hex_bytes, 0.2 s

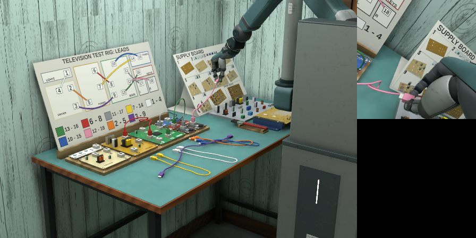R 170 502 2089, -2 100 -1, -60 0 80, 1, tips 15 36 125, 16 59 126, 6 45 63. Base. Camera 698, 0 31 95, 100 0 0

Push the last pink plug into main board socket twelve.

7FB8028048077E47DEFFF800800800800800800800800800800800800
